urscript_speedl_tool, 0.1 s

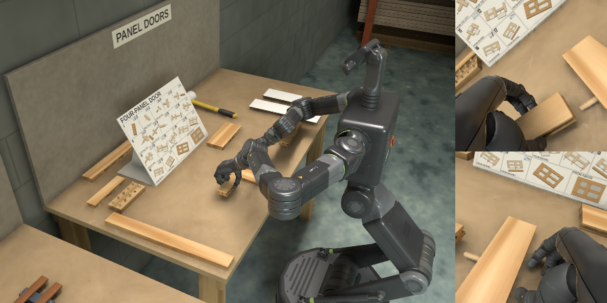R 98 1078 1463, -19 91 -36, -88 0 47, 17, tips 15 24 125, 15 69 125, 7 44 74, -10 40 66, -22 39 59. L 17 1054 1316, 1 100 0, 88 -1 -47, 32, tips 15 -24 124, 24 -71 125, 6 -71 125, -10 -42 56, -22 -42 51. Base. Camera 1100, 1 57 82, 100 -1 0

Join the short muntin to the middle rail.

speedl(in_tool([0.007, -0.003, 0.005, 0.00, 0.00, 0.00]), a=5) # right
rq_move(209) # right
set_thumb([0.000, 0.000, 0.000]) # right
set_index([0.000, 0.000, 0.000]) # right
set_middle([0.000, 0.000, 0.000]) # right
set_ring([0.000, 0.000, 0.000]) # right
set_little([0.000, 0.000, 0.000]) # right
speedl(in_tool([0.000, 0.000, 0.000, 0.00, 0.00, 0.00]), a=5) # left
rq_move(209) # left
set_thumb([0.000, 0.000, 0.000]) # left
set_index([0.000, 0.000, 0.000]) # left
set_middle([0.000, 0.000, 0.000]) # left
set_ring([0.000, 0.000, 0.000]) # left
set_little([0.000, 0.000, 0.000]) # left
set_base([0.000, 0.000, 0.00])
